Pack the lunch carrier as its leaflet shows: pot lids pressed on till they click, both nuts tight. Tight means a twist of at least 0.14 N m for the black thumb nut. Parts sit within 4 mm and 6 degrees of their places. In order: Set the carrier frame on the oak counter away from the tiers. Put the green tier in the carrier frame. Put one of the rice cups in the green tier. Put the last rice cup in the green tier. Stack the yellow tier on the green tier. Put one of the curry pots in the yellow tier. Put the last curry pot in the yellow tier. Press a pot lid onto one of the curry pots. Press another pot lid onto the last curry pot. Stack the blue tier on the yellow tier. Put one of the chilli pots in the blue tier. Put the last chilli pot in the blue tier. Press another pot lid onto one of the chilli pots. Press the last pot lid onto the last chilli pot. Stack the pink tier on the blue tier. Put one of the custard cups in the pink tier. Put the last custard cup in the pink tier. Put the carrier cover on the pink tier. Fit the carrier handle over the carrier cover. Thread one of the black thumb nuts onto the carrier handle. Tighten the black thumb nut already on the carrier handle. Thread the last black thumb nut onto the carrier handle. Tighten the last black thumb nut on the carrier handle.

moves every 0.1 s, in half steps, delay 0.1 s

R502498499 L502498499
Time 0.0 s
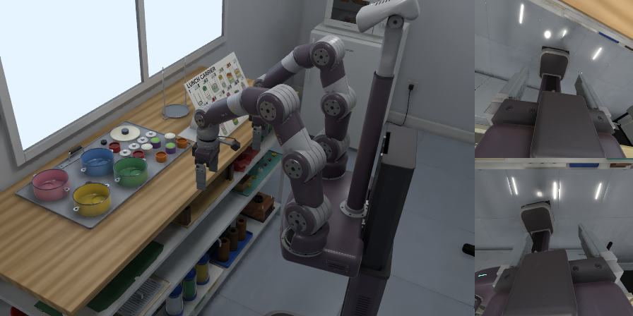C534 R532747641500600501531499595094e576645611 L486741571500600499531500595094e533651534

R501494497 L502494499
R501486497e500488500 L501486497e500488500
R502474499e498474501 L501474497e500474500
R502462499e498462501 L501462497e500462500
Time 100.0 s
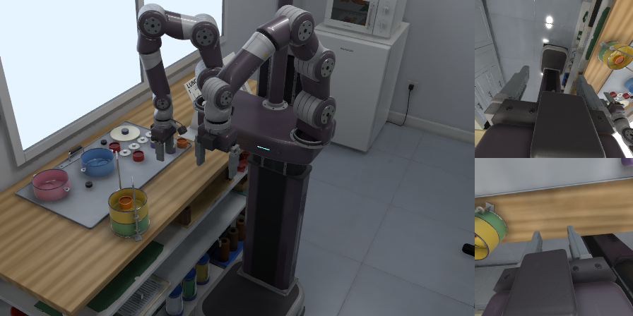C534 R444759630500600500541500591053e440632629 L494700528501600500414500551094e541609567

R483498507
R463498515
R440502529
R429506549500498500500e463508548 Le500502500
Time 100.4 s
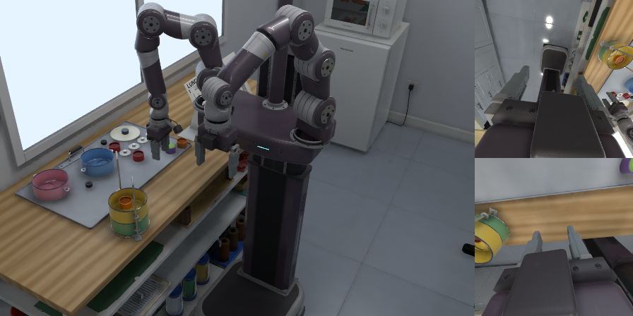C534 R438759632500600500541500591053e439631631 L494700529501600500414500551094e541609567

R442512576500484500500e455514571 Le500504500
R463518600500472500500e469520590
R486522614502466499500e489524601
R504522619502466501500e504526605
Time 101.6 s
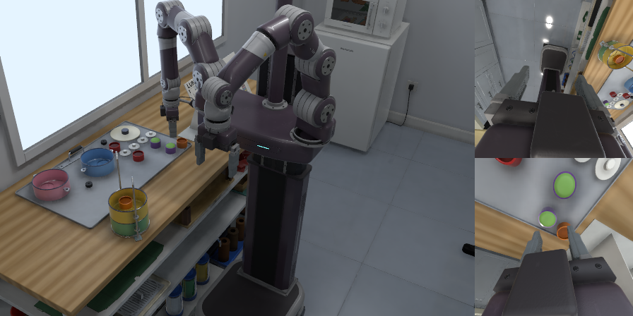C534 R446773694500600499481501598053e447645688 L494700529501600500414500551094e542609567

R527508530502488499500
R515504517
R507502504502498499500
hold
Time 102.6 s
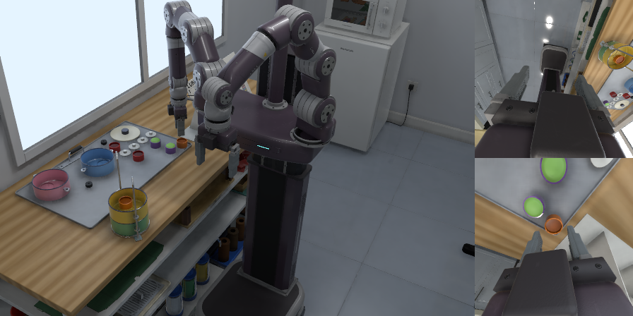C534 R451775699501600500474500596053e453647695 L494700529501600500414500551094e542609567

hold
R515508500501502502508
R525520501499504502500
R523536502
R513548503500502500500
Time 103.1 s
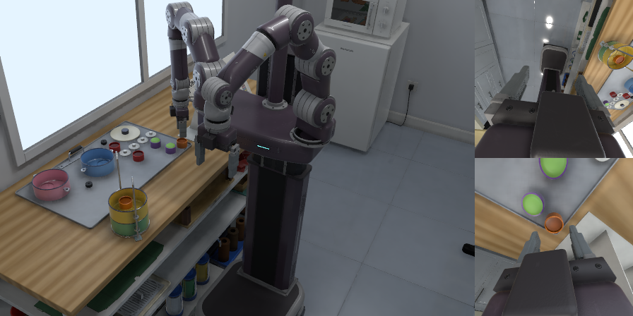C534 R454778700500600500475500597061e456652698 L494700529501600500414500551094e542609567

R506548500
R502540499
R501528498
R501518498
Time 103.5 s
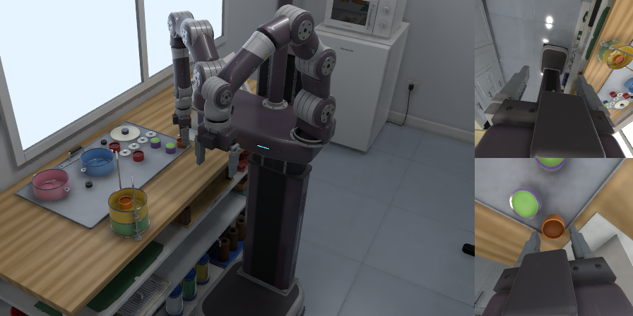C534 R455787700500600499476501597061e456659700 L494700529501600500414500551094e541609567

hold
hold
hold
hold
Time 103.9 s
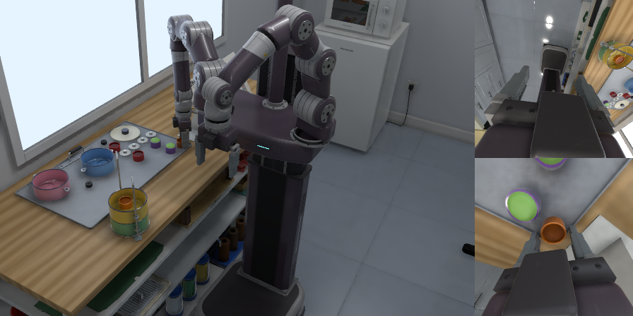C534 R455789700500600500476500597061e455662701 L495700529501600500414500551094e542609567

R501498498500500500478
hold
hold
hold
R500488500
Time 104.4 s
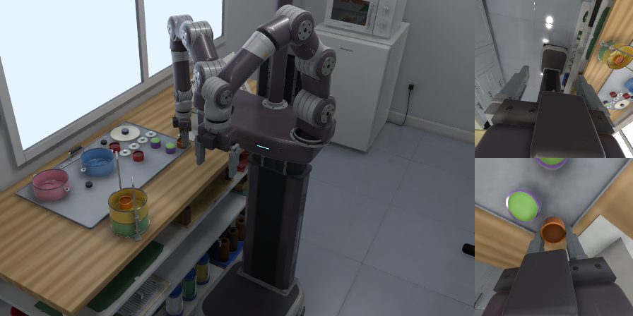C534 R455789700500600500476500597044e455662701 L494700529501600500414500551094e542609567

R500468500500500500493
R501444498
R500422494
R492422479500494500500
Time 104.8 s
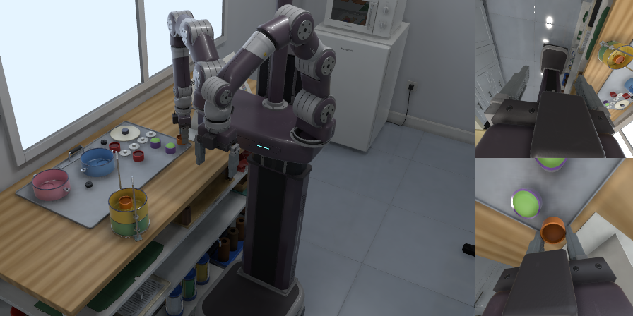C534 R455783700500600500476500597044e456656699 L494700529501600500414500551094e542609567

R479438460500482500500
R464458439500472500500
R456472425499466498500
R452478418500464500500
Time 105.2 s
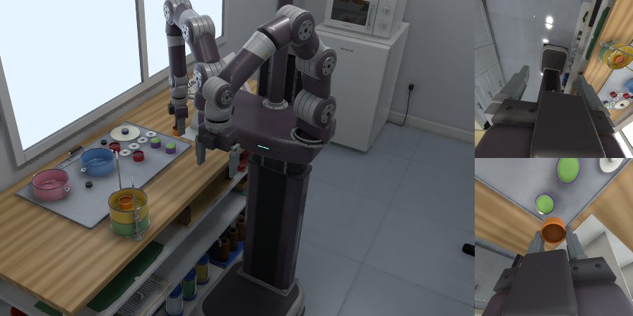C534 R451770693500600501465499594044e452642690 L495700529501600500414500551094e542609567

R452480418498464501500
R452480416498462501500
R452482416498462501500
R452480416498462501500
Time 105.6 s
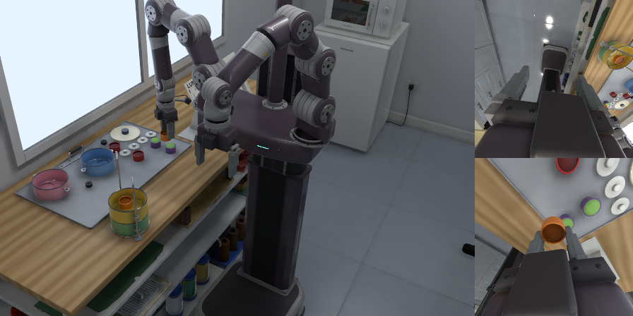C534 R440766675501600501441500581044e439638675 L494700529501600500414501551094e542609567

R452480418496462501500
R456482417496462501500
R462484415498462501500
R468486414498462501500
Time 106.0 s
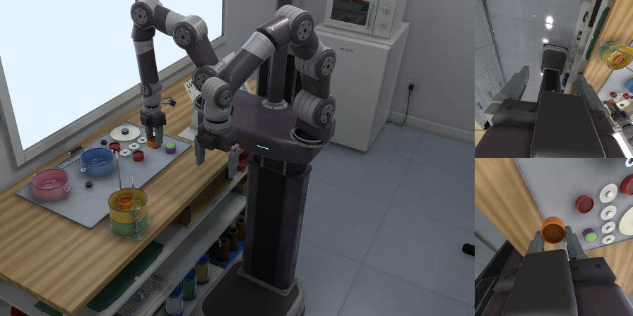C534 R429762658501600501421500562044e431634656 L494700529501600500414501551094e542609567

R473488412498462501500
R479488410498462501500
R487490408498462501500
R493492407498462501500
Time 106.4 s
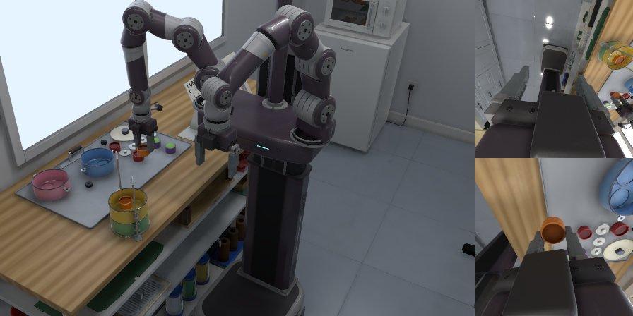C534 R423760639501600501407500538044e428633638 L494700529501600500414501551094e542609567

R498494403498462501500e530500423
R502494404498462501500e542502428 Le498498501
R504494403500462500500e538504429
R506494401500464500500
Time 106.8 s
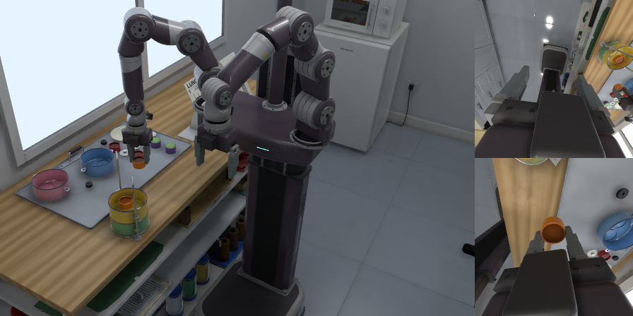C534 R422759619501600500401500511044e432633621 L494700529501600500414501551094e542610567

R507498400498464501500
R510498402498462501500
R510498402498462501500
R510498410498466499500
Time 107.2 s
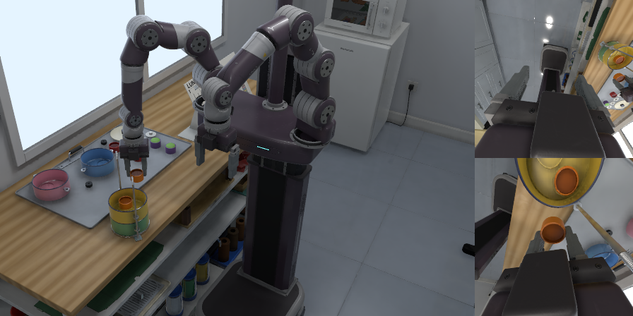C534 R423759598500600501401500484044e438634606 L494700529501600500414501551094e541609567

R510498423498472499500
R507498442498478501500
R504498463498484501500
R503498481
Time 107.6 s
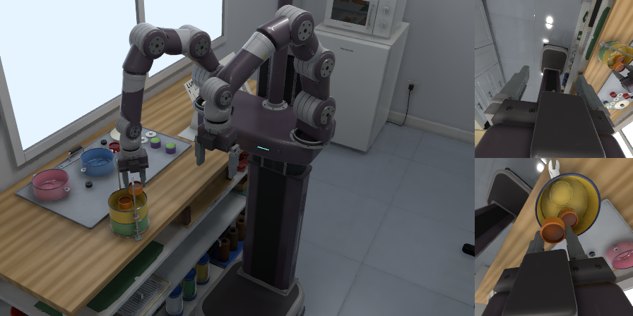C534 R424759581500600501407500463044e442635596 L494700529501600500414500551094e542609567

hold
hold
hold
hold
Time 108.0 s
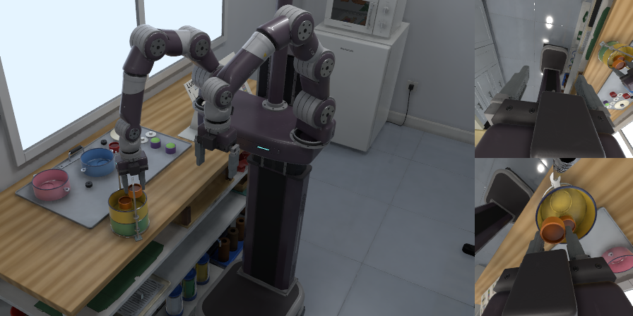C534 R424759579500600500408500460044e443636595 L494700529501600500414500551094e542609567

hold
R503498503
hold
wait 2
R497498480
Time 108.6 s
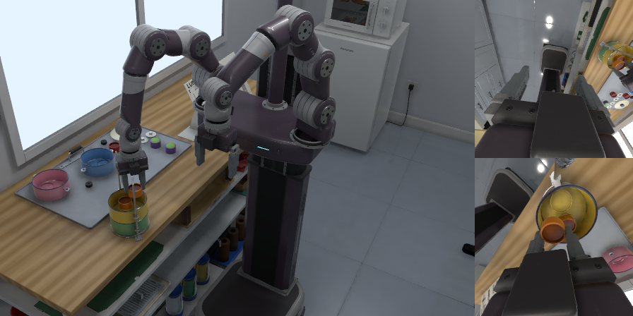C534 R424759579500600500408500460044e443636595 L494700529501600500414500551094e542609567

R491500461
R491514455500498500500
R493530460
R496548478
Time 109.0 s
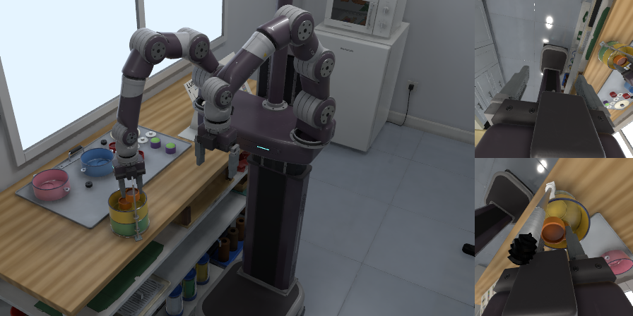C534 R423760573500600501408501460044e442639592 L494700529501600500414500551094e542609567

R498554494
R501548502
R503536503
R502522501
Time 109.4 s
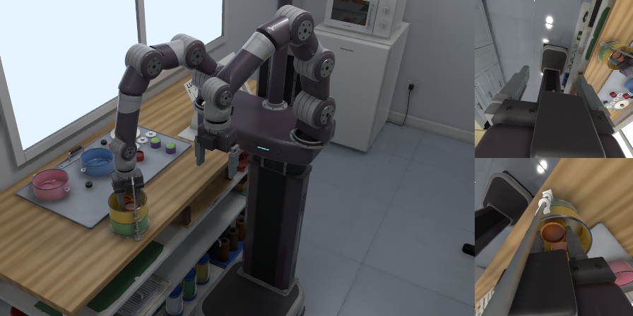C534 R422772570500600501408501460044e439650587 L494700529501600500414500551094e542609567

R502514499
R502506501
hold
hold
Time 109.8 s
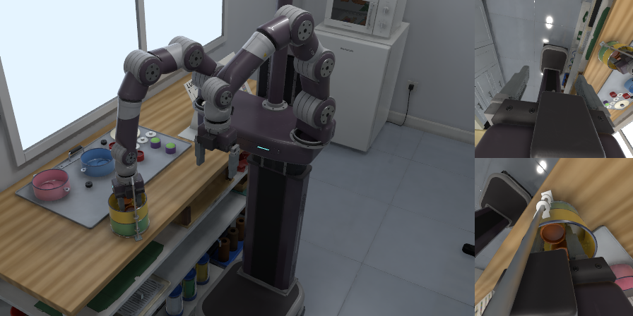C534 R422775570500600500408500460044e438652586 L494700529501600500414500551094e542609567

R502500501500500500514
R502500501500500500508
hold
hold
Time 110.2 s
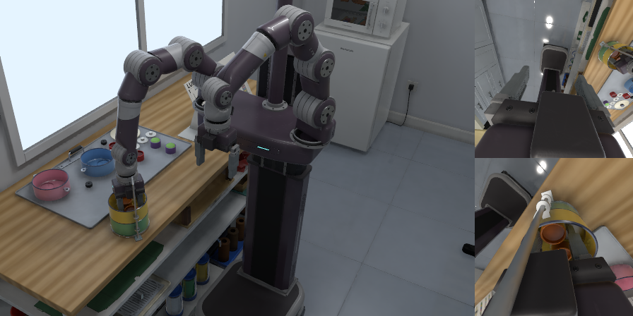C534 R422775570500600500408500460052e438652586 L494700529501600500414500551094e542609567

R502486501
R502466501
R503448503
R505434509
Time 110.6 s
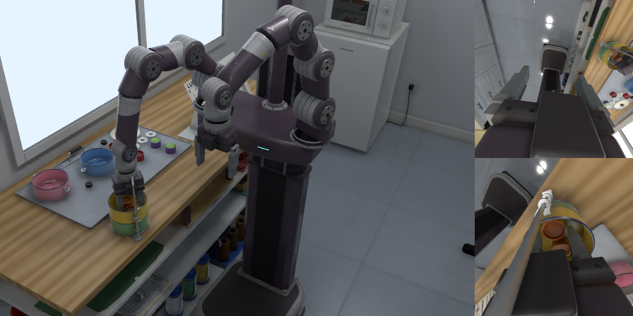C534 R422771570500600500408500460052e439649587 L494700529501600500414500551094e542609567

R511442530
R516466558
R524488585500498500500
R533496605500492500500
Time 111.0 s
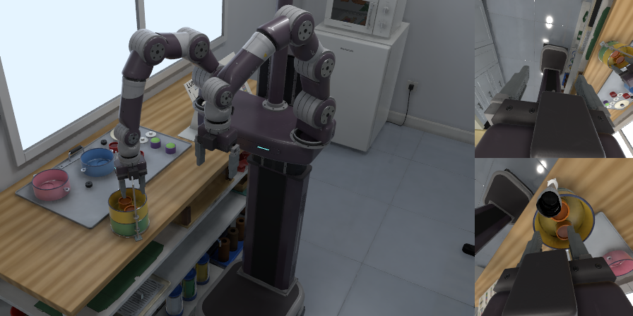C534 R424761578500600500409500459052e442638593 L495700529501600501414500551094e542609567

R539498616500490500500
R536500623502488499500
R524504624502486499500
R506510625502486499500e445504580 Le500502500
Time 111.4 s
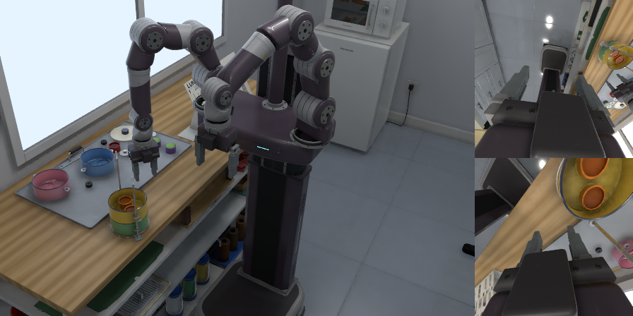C534 R431761603500600500412500452052e440635606 L494700529501600501414500551094e542609567

R483514623502486499500
R456516618502486499500
R444520613502486499500
R441520608501486502500
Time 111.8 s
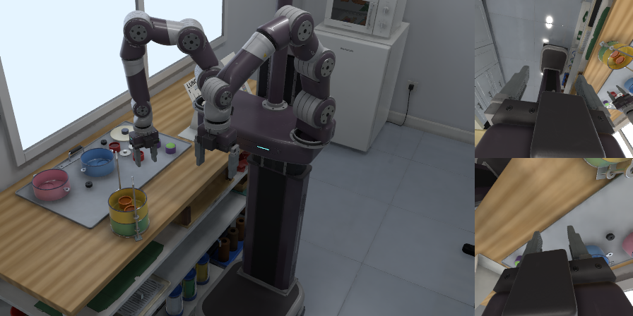C534 R426764628501600499418500443052e430636626 L494700529501600501414500551094e541610567

R438518605501488502500e460522594 Le500502500
R436518605501488502500e470524587
R432518606501486502500e498530582 Le498496501
R429516609501486502500e508532575
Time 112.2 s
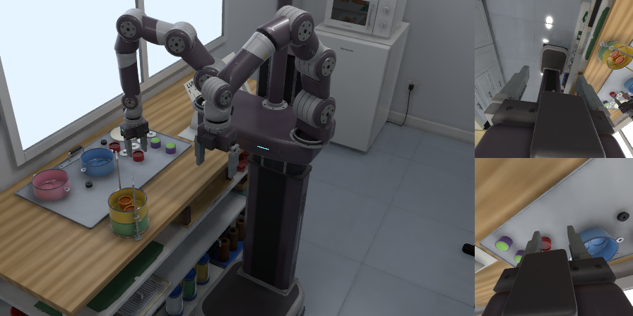C534 R413769651501600500424501435052e422642647 L494700529501600500414500551094e542610567

R433514604501488502500e498534569
R444518599502490501500
R451514584502490501500
R461510567502492501500
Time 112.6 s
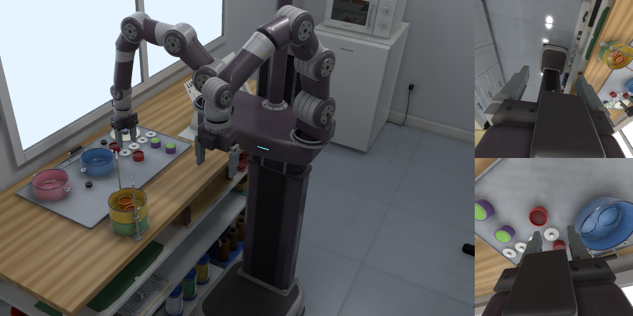C534 R400773672501600499430500429052e422649662 L494700529501600500414500551094e542610567

R470506550502494501500
R482504532
R492502517501498502500
hold
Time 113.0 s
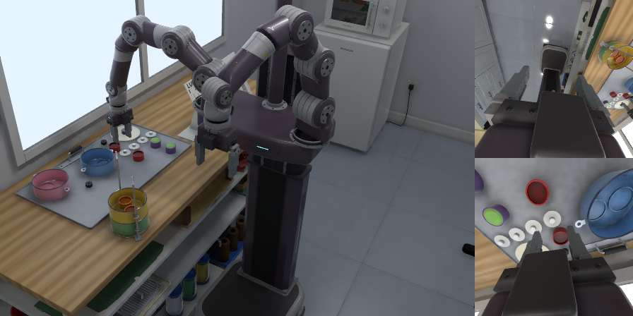C534 R394775682501600500433500426052e422654667 L494700529501600500414500551094e542610567

hold
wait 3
R501498498
hold
hold
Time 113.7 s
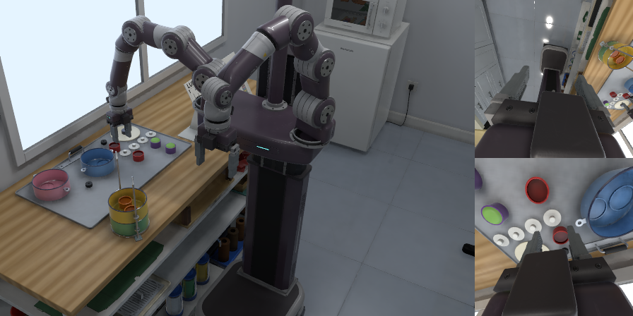C534 R394775682500600500433500426052e422654668 L494700529501600500414500551094e542610567

hold
R502514501500496500480
R503530503500492500500
R503544503501490502500
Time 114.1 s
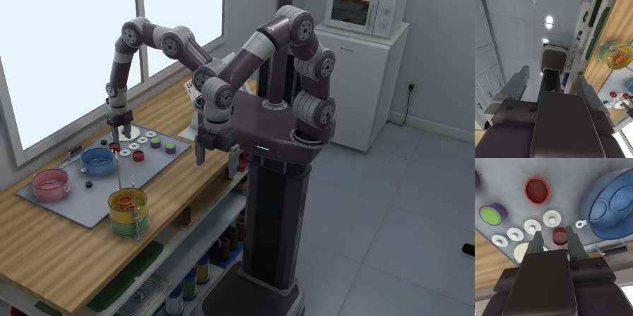C534 R394777682501600500434500425033e421655668 L494700529501600500414500551094e542610567

R503550503501492502500
R502546501
R502538499
R502526499
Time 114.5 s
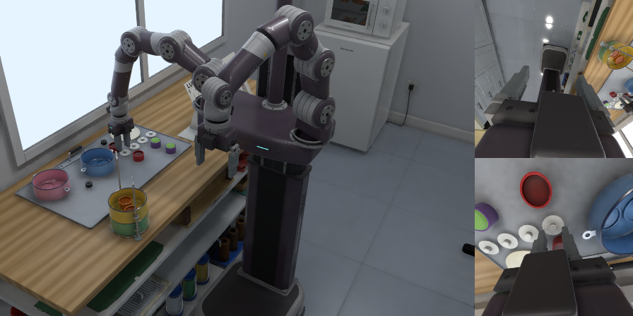C534 R394787682500600500438500422032e419665670 L494700529501600500414500551094e542610567

R502514499
R502504499
hold
hold
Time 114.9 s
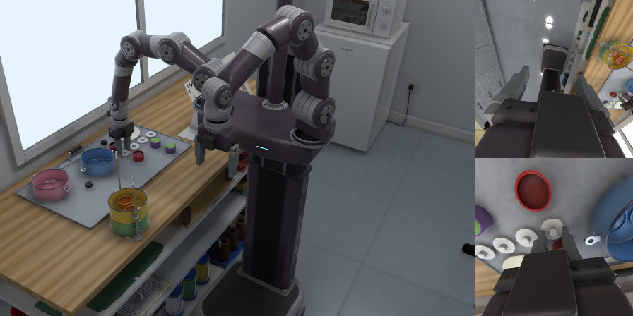C534 R394790682500600500438500422032e419668670 L494700529501600500414500551094e542610567

hold
R502498501500500500468
hold
hold
R502498499
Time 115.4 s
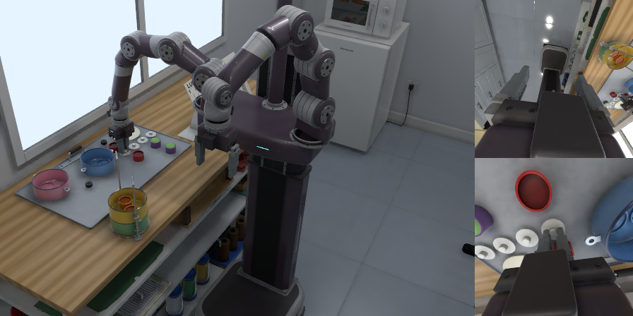C534 R394791682500600500438500422015e419668670 L494700529501600500414500551094e542610567

R502494499
R502476499
R502456499
R503432497
R509420487
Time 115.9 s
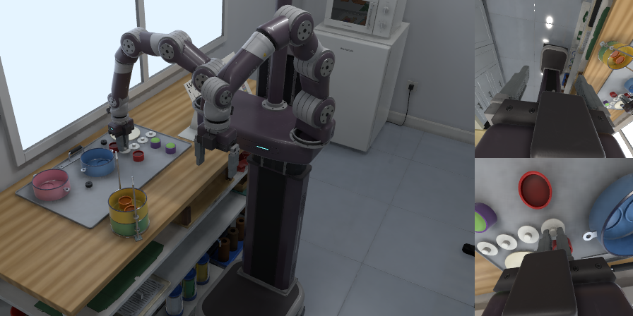C534 R394786682500600500438500422015e419664669 L494700529501600500414500551094e542610567

R528426459500504500500
R546446427499510498500
R560464404499514498500
R565476392499516498500
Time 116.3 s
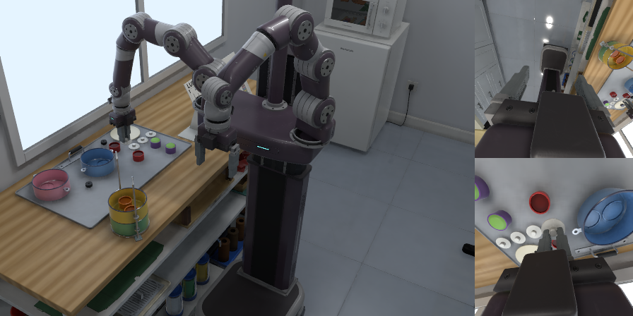C534 R399771674499600501435500424015e423649663 L495700529501600500414501551094e542610567

R569480389499516498500
R571480391499516498500
R571480391498516499500e524476416 Le500498500
R571482391499516498500e544480411 Le500496500
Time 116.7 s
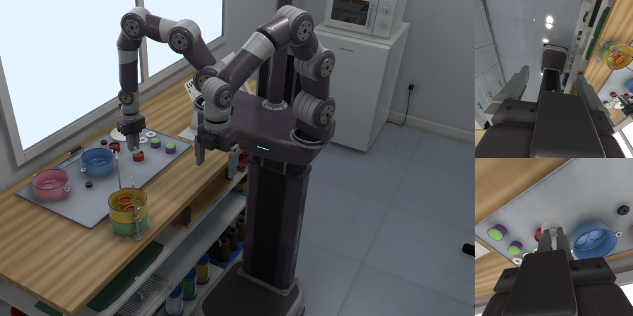C534 R412767651499600501427500432015e425640648 L494700529501600500414501551094e542610567

R571482391499514498500e557484407 Le500496500
R565480390499514498500e565484407 Le500496500
R553482385499516498500e570486408 Le500496500
R539482379499518498500e568490410
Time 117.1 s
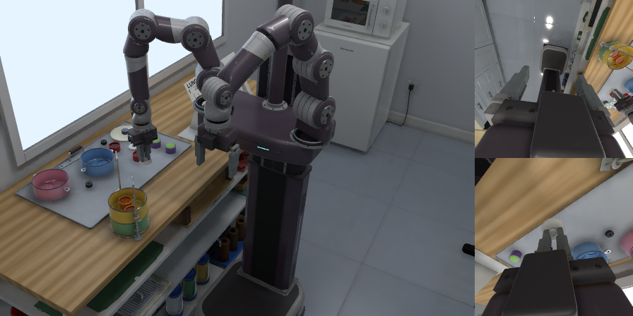C534 R426763627499600500420500441015e434636628 L494700529501600500414500551094e541609567

R519484376499516498500e560494417
R502486375500516500500e545502425
R489492380498516501500e525508435
R481494393498514499500e512514447 Le500500500
